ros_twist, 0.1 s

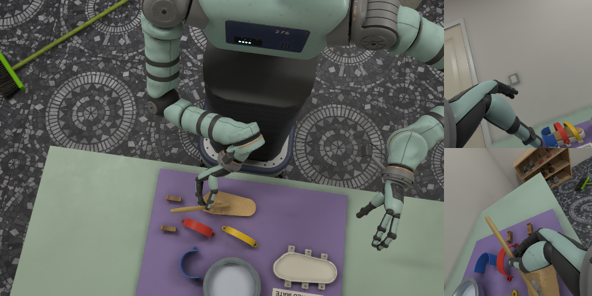R 487 -87 77, 97 6 -25, -8 -86 -51, 0, tips 13 33 104, 15 47 105, 4 44 105. L 506 280 221, 71 -41 -57, -68 -19 -71, 81, tips 13 10 103, 18 -89 104, 3 -89 105. Base. Camera 642 -23 1170, -27 -4 -96, -15 99 0

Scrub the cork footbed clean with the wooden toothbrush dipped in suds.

right_twist: {linear: {x: 0.000, y: -0.161, z: -0.003}, angular: {x: 0.00, y: 0.00, z: 0.00}}
right_gripper: {position: 0.000}
right_thumb: {thumb_x: 0.000, thumb_y: 0.000, thumb_z: 0.000}
right_index: {index_x: 0.000, index_y: 0.000, index_z: 0.000}
right_middle: {middle_x: 0.000, middle_y: 0.000, middle_z: 0.000}
left_twist: {linear: {x: 0.000, y: 0.000, z: 0.000}, angular: {x: 0.00, y: 0.00, z: 0.00}}
left_gripper: {position: 0.081}
left_thumb: {thumb_x: 0.000, thumb_y: 0.000, thumb_z: 0.000}
left_index: {index_x: 0.000, index_y: 0.000, index_z: 0.000}
left_middle: {middle_x: 0.000, middle_y: 0.000, middle_z: 0.000}
cmd_vel: {linear: {x: 0.000, y: 0.000}, angular: {z: 0.00}}
